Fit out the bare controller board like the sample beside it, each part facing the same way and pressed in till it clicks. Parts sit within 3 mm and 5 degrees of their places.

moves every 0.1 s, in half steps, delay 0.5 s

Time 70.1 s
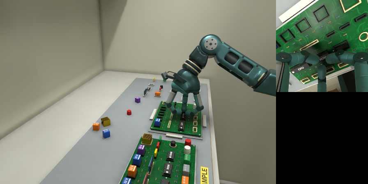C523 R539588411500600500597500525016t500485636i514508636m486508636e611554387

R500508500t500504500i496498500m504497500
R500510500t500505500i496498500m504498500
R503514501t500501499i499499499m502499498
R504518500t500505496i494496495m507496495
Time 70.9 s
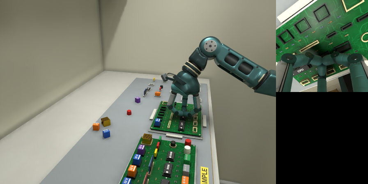C523 R539590411500600500597501525000t500492637i508504637m493504637e611554386

R504526500m518490485
R503518501
R503510501500500496500
R501502502
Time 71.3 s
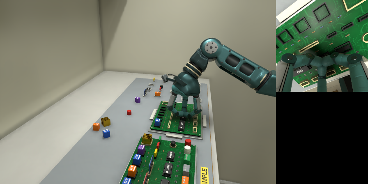C523 R539591411498600500597502525000t500494635i506504635m494504635e612554386

R500494500
R500492500
R500494500t500513490
hold
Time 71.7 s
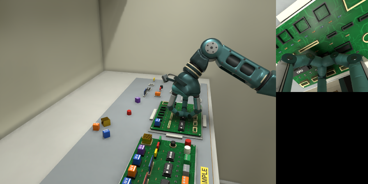C523 R539591411499600500597501525000t500494635i506504635m494504635e611554386

hold
R498486501i483490484
R498470501
R500452500
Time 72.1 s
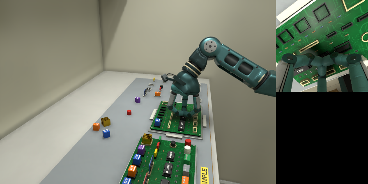C523 R539590411500600500597500525000t500494636i506504636m494503636e611554386

R500442500t500510493i487492489m514492488
R500442500t500505496i492495494m509495493
R500454500t500501499i497498498m504498498
R500474500t500500499i499499499m502499499
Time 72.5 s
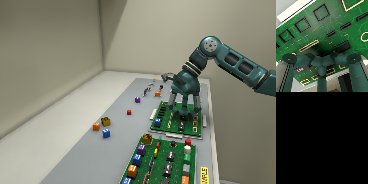C523 R539588411500600500597500525000t500494636i506504636m494503636e610554387

R500490500
Rm502499498
hold
Rt500501499i499499499
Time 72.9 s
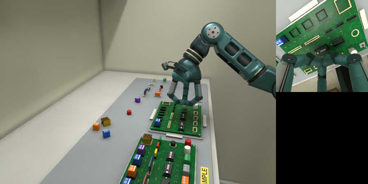C523 R539577411500600500597500525000t500493636i506504636m494503636e606553389

Rt500492506i506504506m494503506
Rt500471516i527516518m473516518
Rt500447519i547527520m454526519
Rt500441512i552530513m447530512
Rt500456502i540523501m460523501
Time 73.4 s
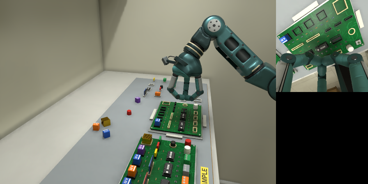C523 R539575411500600500597500525000t500492636i507504636m493504636e605553390

Rt500475497i525515495m475514496
Rt500486496m486508496
hold
hold
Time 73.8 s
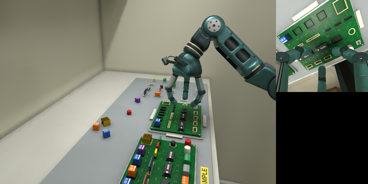C523 R539575411500600500597500525094t500443657i548528658m453527657e605553390

R489502502t500507500i498499499m502499499
R480502505t500516500i493496500m508495500
R467504508t500514500i490494500m510494500
R457504509t500509500i490494500m510494500
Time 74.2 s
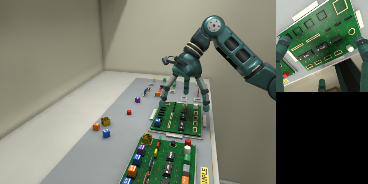C523 R539575411500600500597500525148t500416653i572542653m428542653e605553390

R451502511t500504500i491495500m509495500
R451502511t500503500i491495500m509495500
R451502511t500504500i491495500m509495500
R451502511t500505500i491495500m509495500
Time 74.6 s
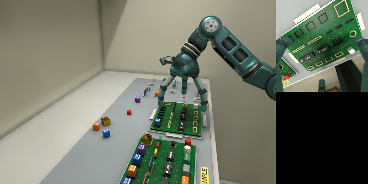C523 R535575412500600500597500525132t500429653i566538653m434538653e602552391

R452502513t500507500i491495500m509495500
R452502513t500508500i490494500m509495500
R451502511t500508500i490494500m510494500
R451502511t500508500i490494500m510494500
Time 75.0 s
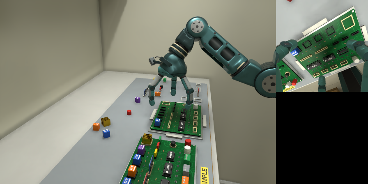C523 R525576414500600500597500525112t500434653i555532653m445532653e594550394

R451504511t500508500i490494500m510494500
R449504512t500507500i489494500m511494500
R451504511t500509500i489494500m511494500
R451504511t500512500i489494500m511493500
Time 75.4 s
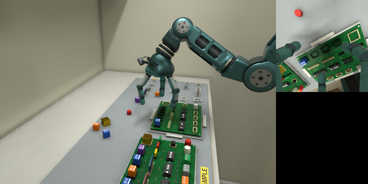C523 R515576417500600500597500525090t500443653i544525653m455526653e587546397

R451504511t500512500i489493500m511493500
R452506513t500513500i490494500m511494500
R455508510t500513499i494497499m506497499
R459510510t500513499i496498499m504497499
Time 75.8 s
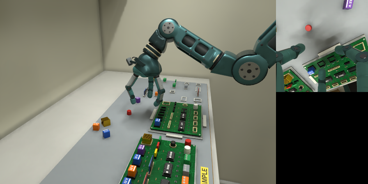C523 R505577419501600500597500525065t500452653i532518653m468519653e579541399

R472512507t500503499i495497498m505497498
R483512503t500507497i486492494m514492494
R493506500t500503500i499500500m501500500
Rt500503501
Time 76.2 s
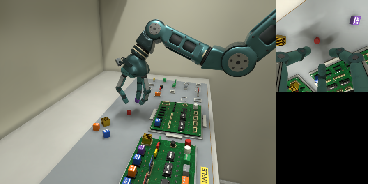C523 R495579422500600500597500525036t500468653i520512653m480512653e571536402

R500500500t500501502i507504503m493504503
Rt500502499i498499499m502499499
R500504500t500501500i502501501m498501501
R498516501
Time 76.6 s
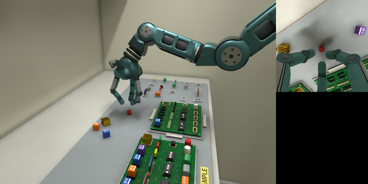C523 R491581423500600500597500525017t500477651i512507649m488507649e568533403

R498530501t500500501
R501538502
R501538502
R500532500
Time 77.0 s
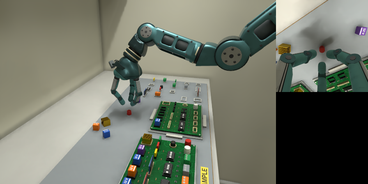C523 R491581423500600500597500525022t500479651i516509651m484509651e568533403

R500520500
R500510500
hold
hold
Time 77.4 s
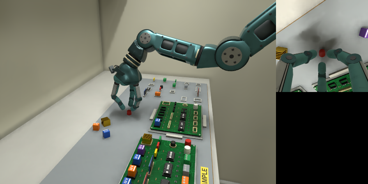C523 R491588423500600500597500525026t500479652i518511653m482511653e569533403

hold
Rt500505500i496497500m505497500
hold
Rt500505500i495497500
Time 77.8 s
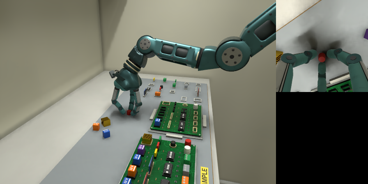C523 R490591423500600500597500525026t500479652i518511653m482511653e569533403

Rt500505500i495497500m505497500
Rt500505500i495497500m505497500
Rt500505500i495497500m505497500
Rt500503498i495497497m505497497
Rt500508496i489494493m511494493
Rt500512492i483490488m517490488
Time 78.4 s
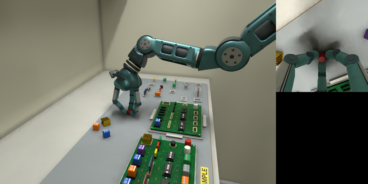C523 R490591423500600500597500525016t500484652i514508653m486508653e569533403

Rt500513493
Ri484491490
hold
Rt500512494
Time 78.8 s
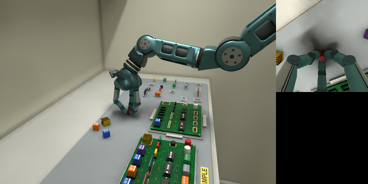C523 R490590423500600500597500525012t500486653i513507654m488507654e569533403

hold
hold
R500484500
R502466499
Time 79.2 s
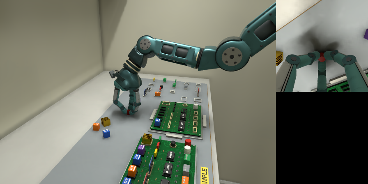C523 R490591423500600500597500525010t500486652i511507652m489507652e569533403

R515448502
R534442506
R563452512
R589468517
R604482517
R606488518
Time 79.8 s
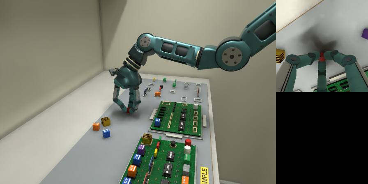C523 R491586423500600500597500525010t500486652i511507652m489507652e569534402

R606494518
R606498518
R605500519
R605504519
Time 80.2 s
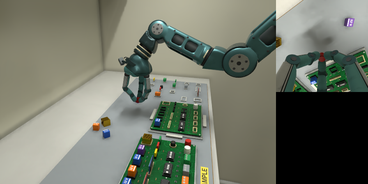C523 R505577425499600500597501525010t500486652i511507652m489507652e580542402

R605506519
R604510517
R593516515
R575522513
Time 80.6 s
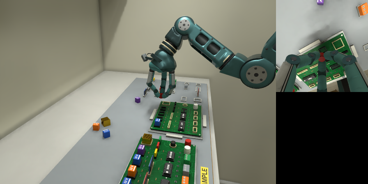C523 R526576429499600500597501525010t500486652i511507652m489507652e594548400

R545528508
R516528504
R503520501
hold
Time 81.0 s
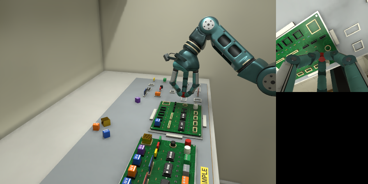C523 R548577432499600500597501525010t500486652i511507652m489507652e607552396

hold
hold
R497500499
R497502499
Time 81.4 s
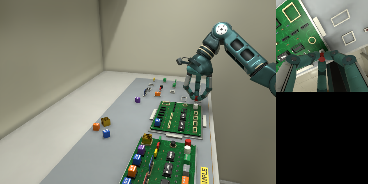C523 R556582434500600500597500525010t500486652i511507652m489507652e611554393

R497506499
R500508500
R502510499
R502510499
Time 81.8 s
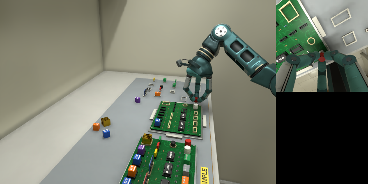C523 R556583434500600500597500525010t500486652i511507652m489507652e611554393

R500508500
hold
hold
hold
